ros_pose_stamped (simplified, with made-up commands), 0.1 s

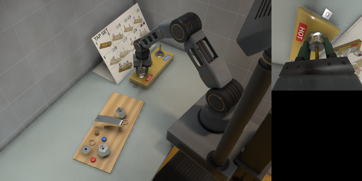R 553 -39 912, 1 0 -100, 67 74 1, 43. Base. Camera -149 724 1938, 46 -47 -76, -71 -70 0
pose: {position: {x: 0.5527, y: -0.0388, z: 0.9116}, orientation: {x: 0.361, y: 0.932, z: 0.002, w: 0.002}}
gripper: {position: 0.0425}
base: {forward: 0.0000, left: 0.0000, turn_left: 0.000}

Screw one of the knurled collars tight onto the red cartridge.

pose: {position: {x: 0.5528, y: -0.0374, z: 0.9115}, orientation: {x: 0.571, y: 0.821, z: 0.001, w: 0.003}}
gripper: {position: 0.0329}
